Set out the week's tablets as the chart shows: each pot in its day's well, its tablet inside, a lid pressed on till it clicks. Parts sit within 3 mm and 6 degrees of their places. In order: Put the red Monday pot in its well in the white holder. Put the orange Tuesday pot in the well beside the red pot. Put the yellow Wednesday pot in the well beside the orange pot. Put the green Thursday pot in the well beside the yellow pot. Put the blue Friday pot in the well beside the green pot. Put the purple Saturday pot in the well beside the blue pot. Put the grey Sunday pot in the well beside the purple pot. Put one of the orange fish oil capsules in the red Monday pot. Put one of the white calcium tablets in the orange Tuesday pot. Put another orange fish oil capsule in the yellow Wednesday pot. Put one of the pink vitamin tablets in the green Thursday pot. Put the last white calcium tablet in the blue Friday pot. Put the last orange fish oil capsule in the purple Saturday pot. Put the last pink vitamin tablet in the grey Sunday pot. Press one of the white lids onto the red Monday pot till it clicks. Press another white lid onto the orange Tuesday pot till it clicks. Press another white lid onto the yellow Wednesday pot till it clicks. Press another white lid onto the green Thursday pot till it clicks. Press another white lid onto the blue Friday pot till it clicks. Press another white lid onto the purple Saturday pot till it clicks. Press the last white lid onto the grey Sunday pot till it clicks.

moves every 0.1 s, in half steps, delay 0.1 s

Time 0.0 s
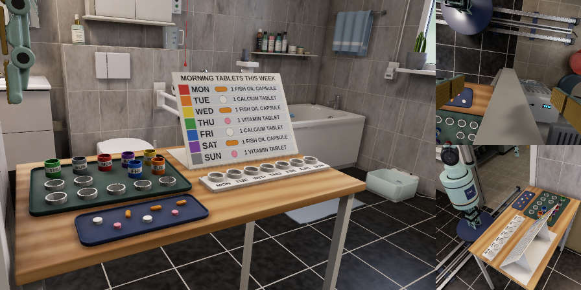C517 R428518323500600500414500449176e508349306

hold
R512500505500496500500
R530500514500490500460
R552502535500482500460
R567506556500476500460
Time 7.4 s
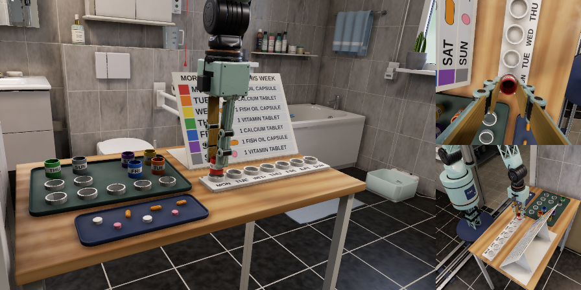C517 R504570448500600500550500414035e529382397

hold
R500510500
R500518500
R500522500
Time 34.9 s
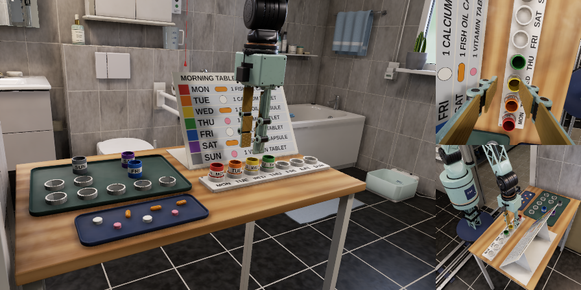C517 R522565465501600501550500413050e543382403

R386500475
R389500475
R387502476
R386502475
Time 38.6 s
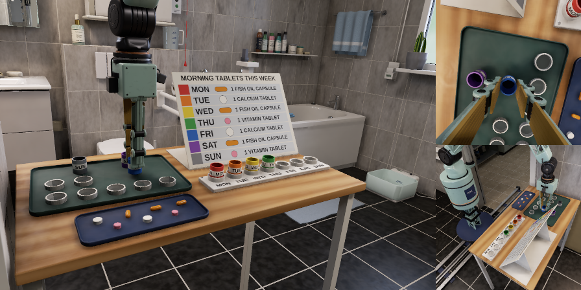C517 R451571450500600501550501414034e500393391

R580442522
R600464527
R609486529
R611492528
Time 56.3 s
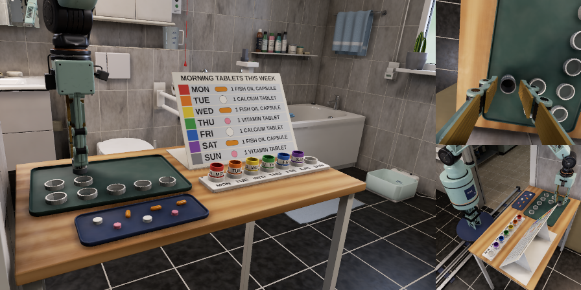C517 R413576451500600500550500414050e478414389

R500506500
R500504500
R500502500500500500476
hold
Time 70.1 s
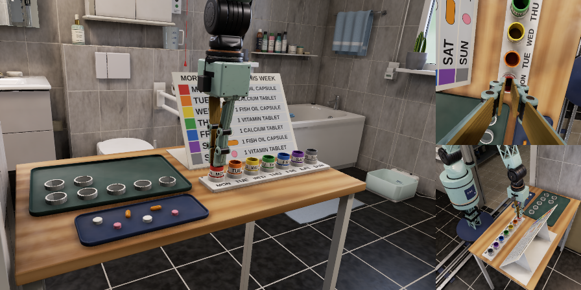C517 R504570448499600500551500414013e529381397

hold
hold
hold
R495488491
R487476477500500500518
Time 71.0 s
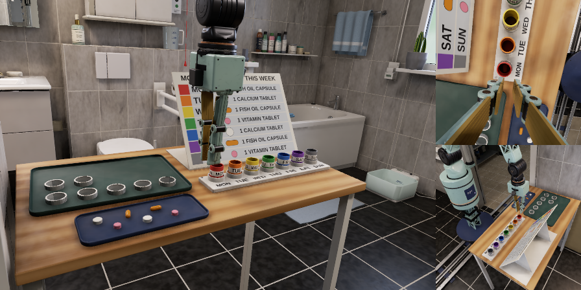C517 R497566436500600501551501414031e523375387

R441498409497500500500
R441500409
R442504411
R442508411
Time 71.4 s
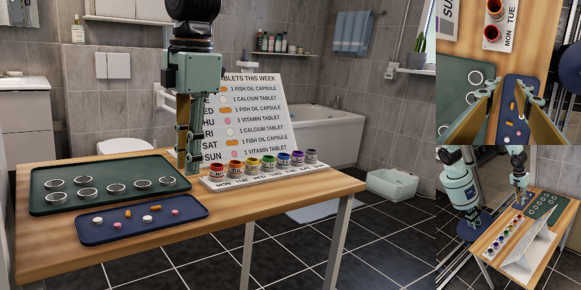C517 R484565417501600501551501414031e512373376

R442516413
R445526418
R458538436
R472544456
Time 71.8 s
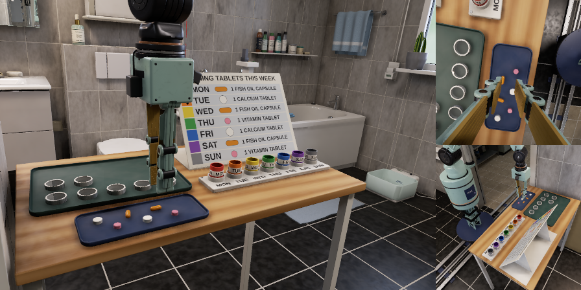C517 R473569399501600502551501414031e500375368

R487540477
R494530492
R499516498
R500506500
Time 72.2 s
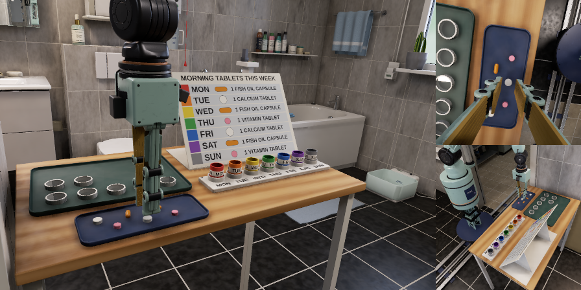C517 R470577395500600500551500414031e495380370

hold
hold
R500510500
R500518500
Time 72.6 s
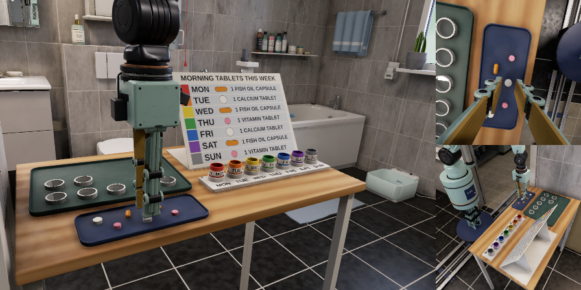C517 R470577395500600500551500414031e495380371

R498522501
R500520500
R500516500
R500510500
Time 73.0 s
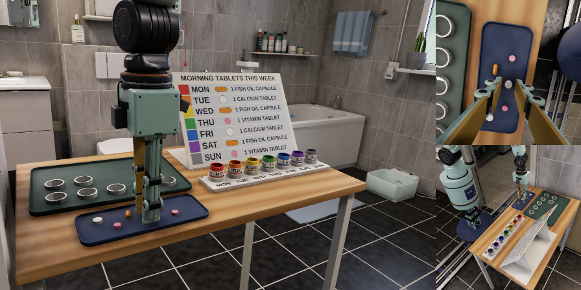C517 R470582395500600500551500414031e493383373

hold
R500502500500500500483
hold
R500500500
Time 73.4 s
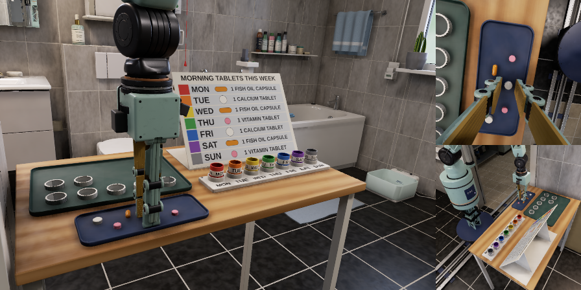C517 R470582395500600500551500414031e493384374

hold
hold
hold
R500496500500500500496
R501480502
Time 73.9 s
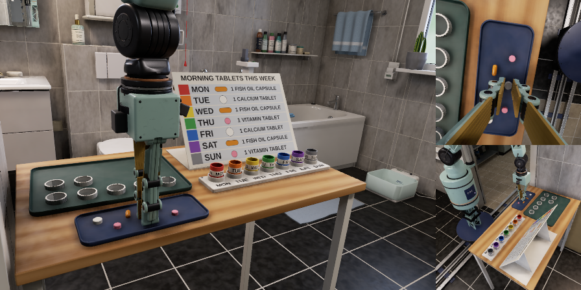C517 R470582395500600500551500414017e493384373

R505460506
R520440525
R537434548
R554446569
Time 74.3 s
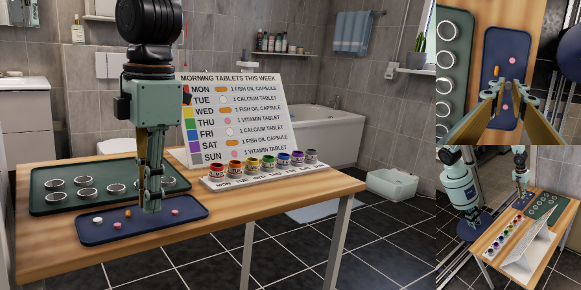C517 R473573398500600500551501414017e502375371

R565464582
R570482588
R571490589
R569498591
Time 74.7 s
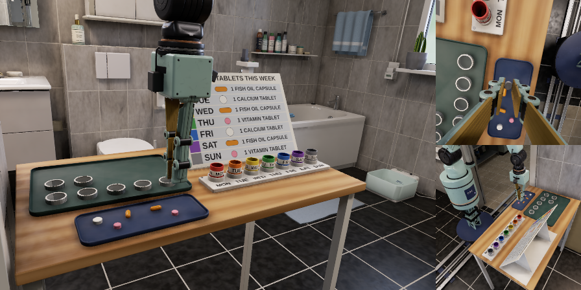C517 R486566415499600498551499414017e517373380

R569500591
R571500589
R572504591
R571506589
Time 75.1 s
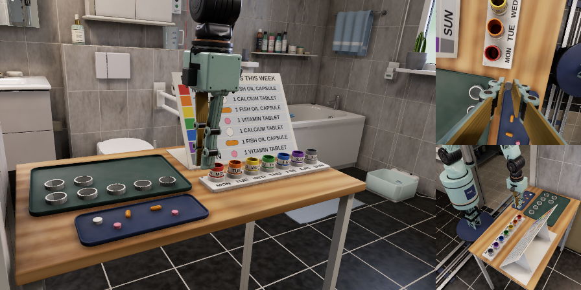C517 R501565434499600498551499414017e528376390

R568508586
R559512575
R548516561
R532520539
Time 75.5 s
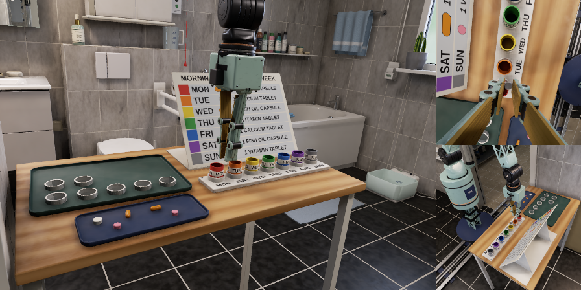C517 R514567451499600498551499414017e537380399

R517520520
R505514506
hold
R500500500
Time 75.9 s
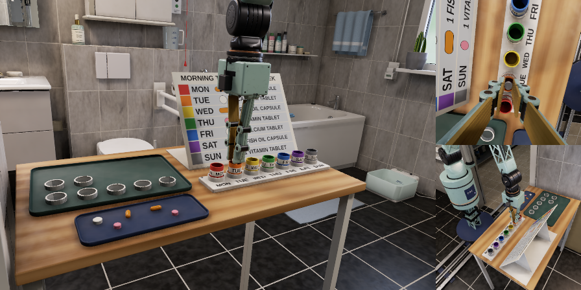C517 R517570455500600499551500414017e538382402

hold
R500502500500500500511
hold
hold
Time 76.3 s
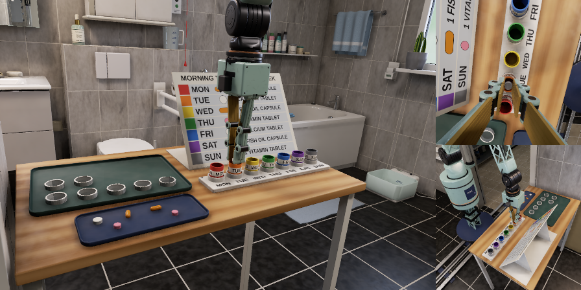C517 R517570455500600500551500414021e538382402

hold
hold
hold
hold
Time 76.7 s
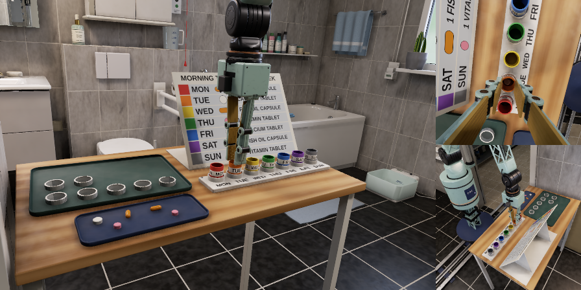C517 R517570455500600500551500414028e538382402

hold
R491488492
R479476478500500500494
R457474455
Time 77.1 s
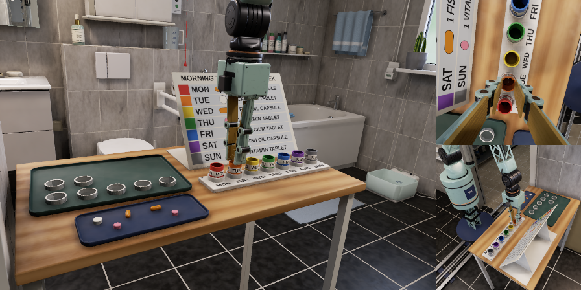C517 R516569454500600500551500414028e537380399

R439482436
R428490422
R424494417
R424498417498502501500
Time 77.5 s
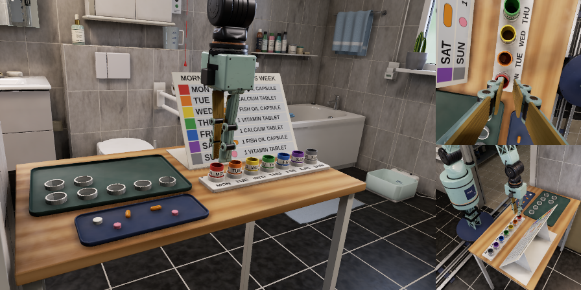C517 R503565440501600501551501414022e526376389

R426500416
R425502419
R425508419
R427516420
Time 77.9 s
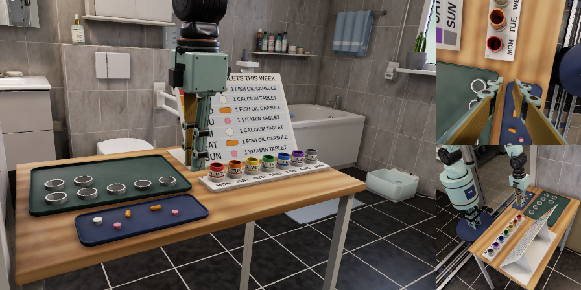C517 R487565423501600502550501413022e514374379

R431526425
R445538439
R462546457
R479540478
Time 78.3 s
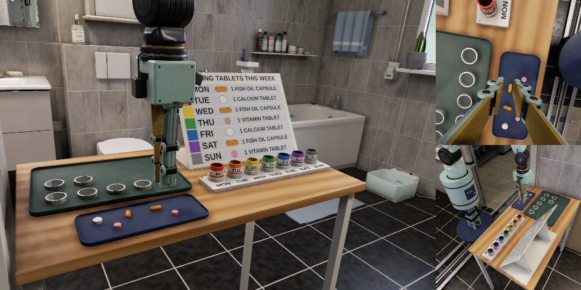C517 R474572408501600502550501413022e502378375

R491530492
R497516500
hold
hold
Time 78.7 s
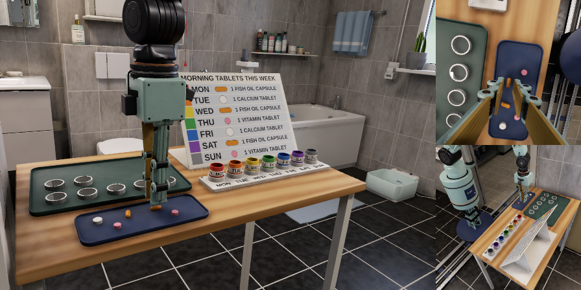C517 R472577406501600501550500413022e499381376

R501510502498502501500
R501520502
R501524502500502500500
R500520500
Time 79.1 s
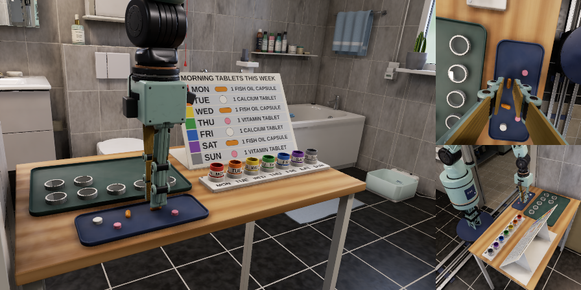C517 R472580406500600500549500413022e498384379

R500514500
R500508500
R500504500
hold
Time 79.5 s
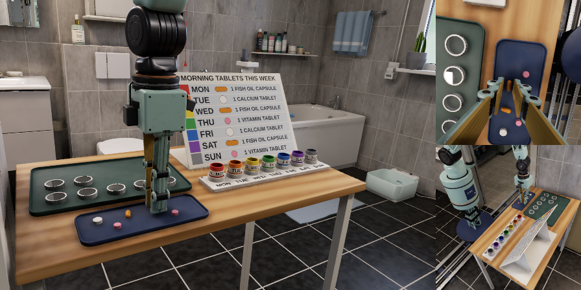C517 R472582406500600500548500413022e497385380

hold
R502500499500500500486
hold
R500500500
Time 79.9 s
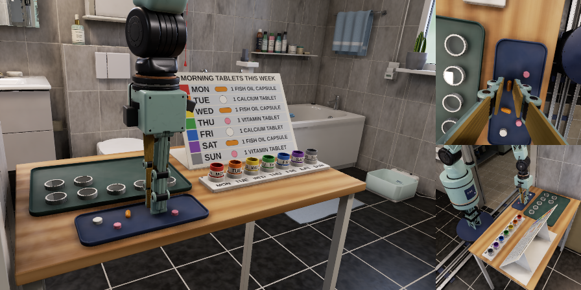C517 R472582406500600500548500413022e497385380

hold
hold
R500500500500500500497
R500498500
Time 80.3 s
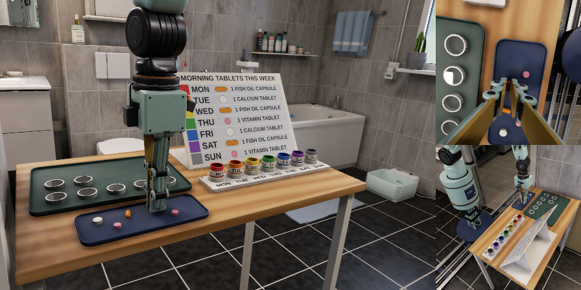C517 R472582406500600500548500413009e497385380

R501482502
R505464506
R520444518
R536436535
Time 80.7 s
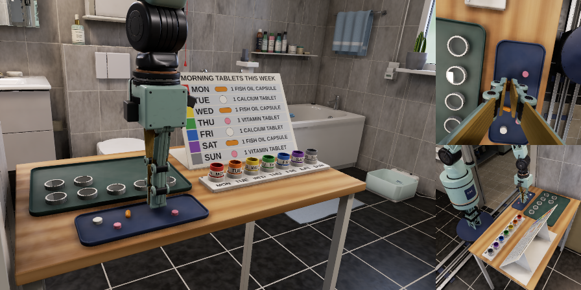C517 R473577407500600500549500413009e502380377

R554444554
R566460565
R571478571
R575488573
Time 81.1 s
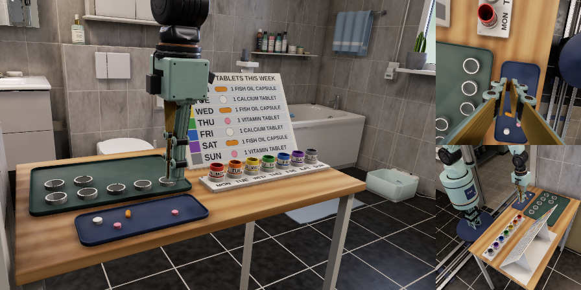C517 R485567419499600500549500413009e516374381

R575496575500498497500
R577500574
R577500574
R575502573
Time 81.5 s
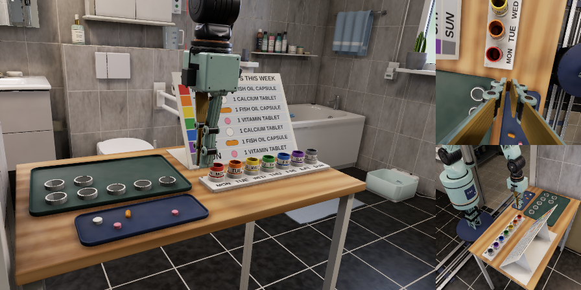C517 R501565434499600499550499413009e528375390

R575502573503500497500
R575504573503498497500
R574506574
R571510571
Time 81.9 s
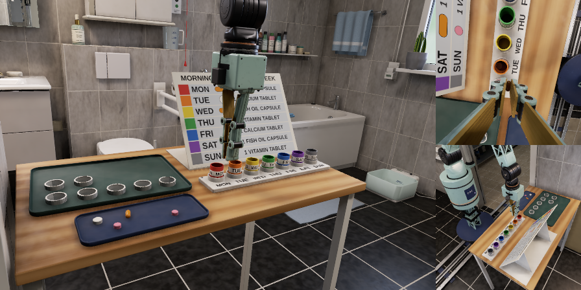C517 R516566450499600499550500414009e540378398

R562512560
R548516546
R529518528
R516520516
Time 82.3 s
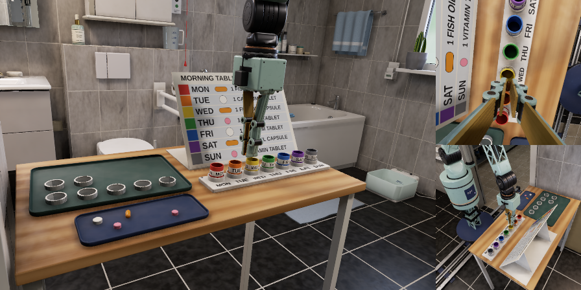C517 R528568461499600499550499414009e546382405

hold
R501504502
hold
hold
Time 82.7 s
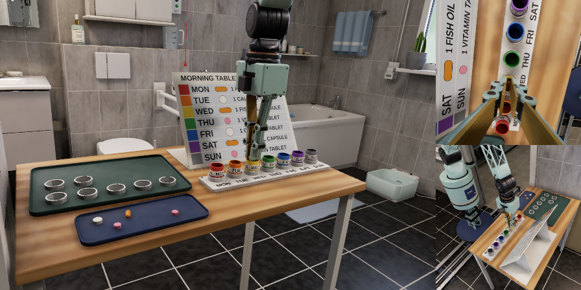C517 R529570462500600500550500414009e546383406

R500500500500500500504
R500500500
hold
hold
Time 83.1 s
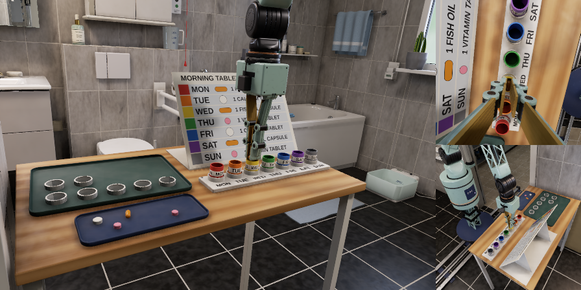C517 R530570462500600500550500414013e546383406

hold
hold
hold
hold
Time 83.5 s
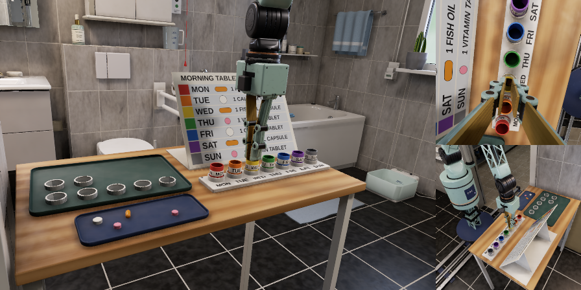C517 R530570462500600500550500414013e546383406

hold
hold
hold
R492488491
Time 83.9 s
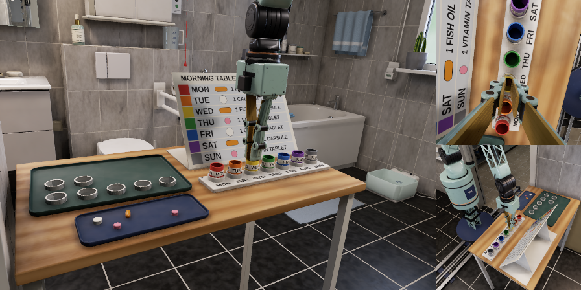C517 R530570462500600500550500414013e546383406

R482476478500500500514
R463474452
R447484432
R435490418
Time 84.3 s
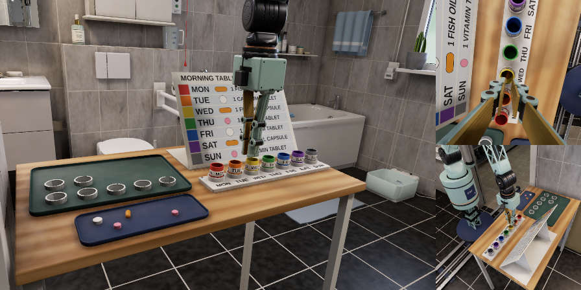C517 R524566455500600500550500413025e542378399

R434494414
R434498414
R433498413
R432500414
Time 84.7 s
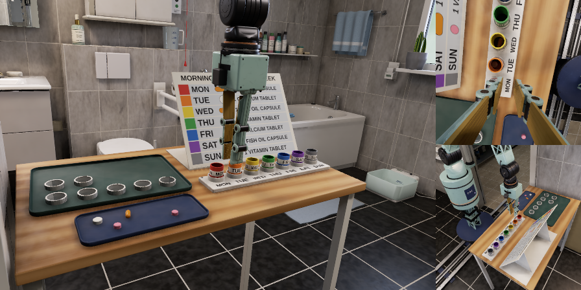C517 R510565438500600501550501414027e531374389

R432502414
R433504415
R434508414
R434518417
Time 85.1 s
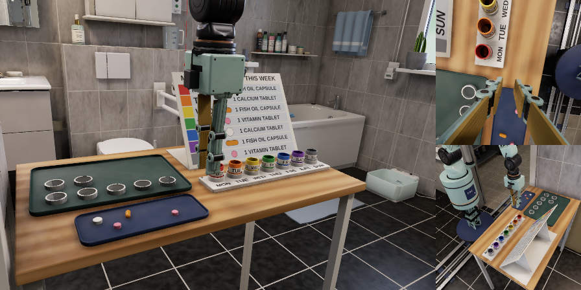C517 R496565419501600501550501413027e519372379

R438528422
R452538439
R467542457
R482540478
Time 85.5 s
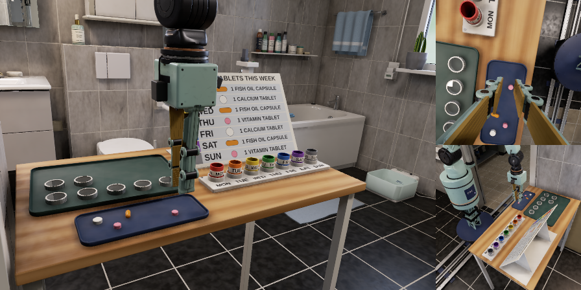C517 R484572404501600501550501414027e507376375

R494530492
R499516498
hold
hold
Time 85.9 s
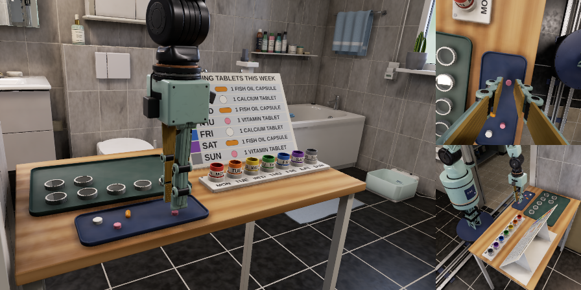C517 R483577403500600500550500414027e504379378

hold
R500510500
R500520500
R500524500
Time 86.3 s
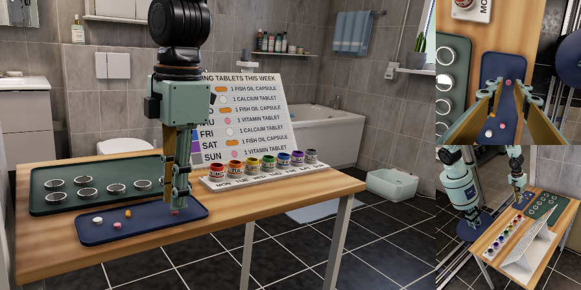C517 R483578402500600500550500414027e503380379

R500518500
R500512500
R500510500
hold
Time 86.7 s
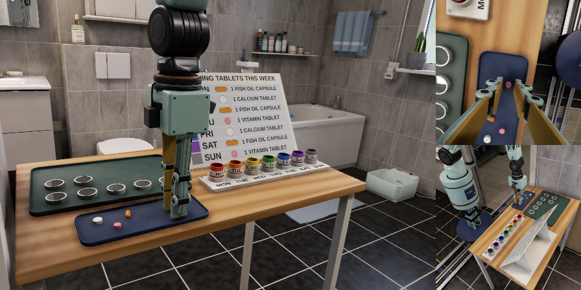C517 R483582403500600500550500414027e502383381

R500502500
R500500500500500500483
hold
hold
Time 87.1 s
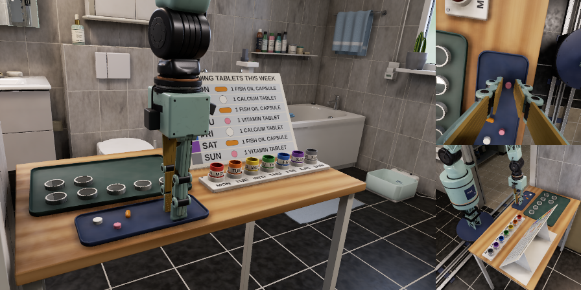C517 R483582403500600500550500414022e502383381

hold
R500498500
R501480502
R506458508500500500496
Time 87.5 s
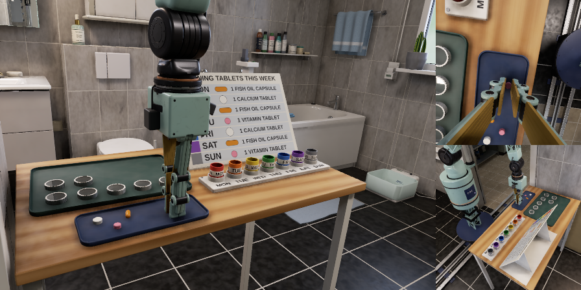C517 R483582402500600500550500414013e503382380

R523440525
R541434547500500500500
R559446565
R569464578
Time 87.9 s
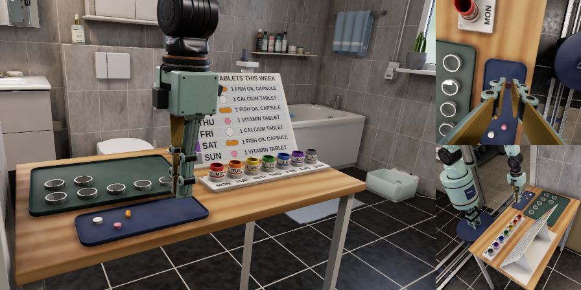C517 R489569409499600500550501414013e516373379

R574482584
R577490587
R577498587
R577502587
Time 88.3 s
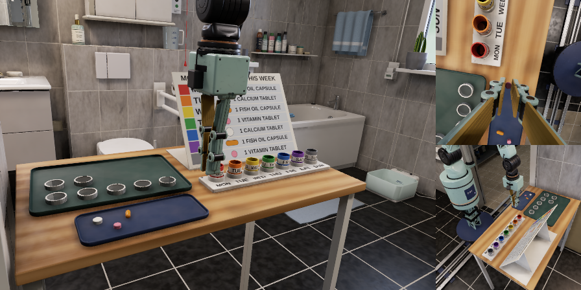C517 R504565427498600499550500414013e530373387

R577502587
R576500585
R577502587
R578504586
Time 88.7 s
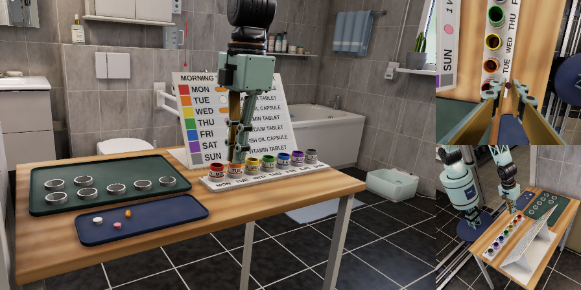C517 R520565445498600498550499414013e542376397

R577508584
R574508584
R565512573
R552516560
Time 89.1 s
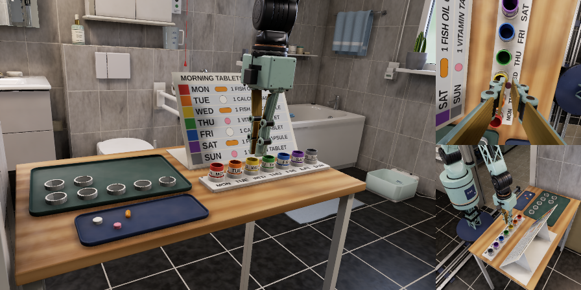C517 R536566462499600498550499414013e553381405

R533520537
R517522520
R506514508
hold
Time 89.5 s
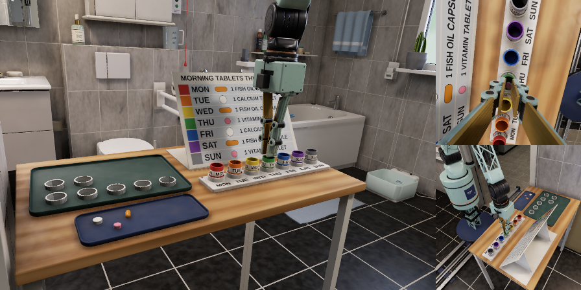C517 R542570470499600499550500414013e555385409

hold
hold
R500502500500500500511
hold
